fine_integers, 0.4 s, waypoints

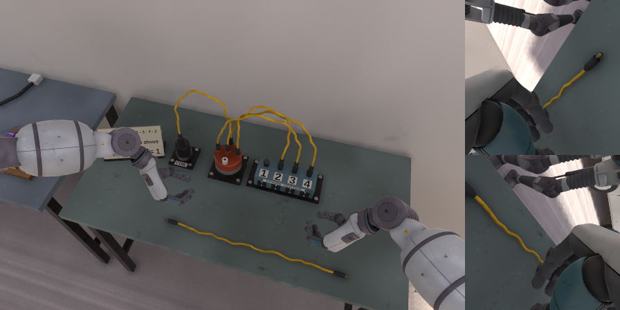R 618 -278 163, 56 56 -60, -83 41 -39, 20, tips 21 38 153, 34 78 155, 9 79 154. L 624 144 163, 51 -61 -61, 86 33 39, 20, tips 21 -38 153, 34 -79 155, 9 -78 154. Camera 143 -172 1149, 53 17 -83, 29 -96 -2
61818,-27845,16336,-13394,17725,1526,2018,2120,3760,15347,3394,7774,15507,924,7863,15429,62397,14381,16314,14240,17203,-2010,1965,2102,-3811,15305,3405,-7855,15464,903,-7777,15399

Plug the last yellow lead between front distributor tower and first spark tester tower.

56689,-31820,11462,-17741,19605,976,2019,2132,3756,15345,3397,7744,15436,922,7866,15426,57814,14974,11308,18609,18927,-1160,1945,2110,-3890,15384,3408,-7858,15463,901,-7781,15395
